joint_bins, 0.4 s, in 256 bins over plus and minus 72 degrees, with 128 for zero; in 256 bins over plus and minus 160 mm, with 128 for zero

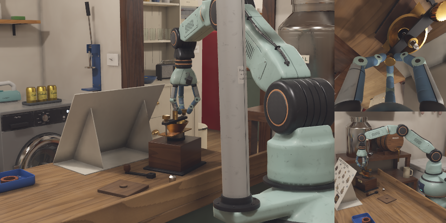R joints 6 45 59 0 71 -49, 637 -71 191, 1 -1 -100, 73 68 0, 19, tips 0 -18 146, 16 9 146, -15 8 146. Torso joints 312. Base. Camera -766 710 457, 88 -45 -17, -46 -89 -1

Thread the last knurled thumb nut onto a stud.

128 128 128 128 128 219 8 128 128 128 128 128 128 128 128 128 128 128 128 128
